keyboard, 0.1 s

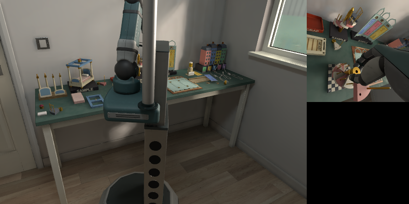R -8 442 1504, -1 100 -9, 23 9 97, 18, tips 15 30 125, 20 64 125, 4 63 125. Base. Camera 1479, 1 45 89, 100 -3 0

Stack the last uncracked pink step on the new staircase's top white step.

> d8 f3 w8 x15
